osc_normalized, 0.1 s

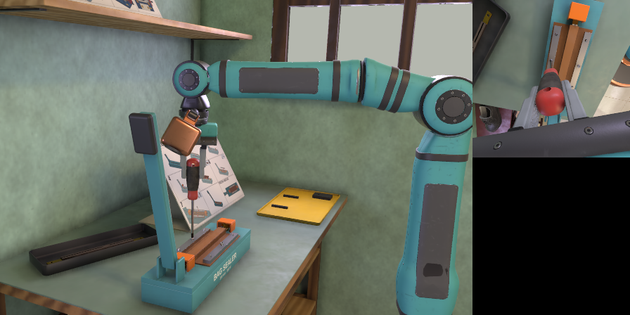R 537 259 1043, 0 0 -100, -75 -67 0, 31. Camera -184 1004 1305, 61 -77 -21, -78 -63 3

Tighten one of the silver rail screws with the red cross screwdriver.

[0.004, 0.000, -0.001, 0.000, 0.003, -0.333, 0.61]
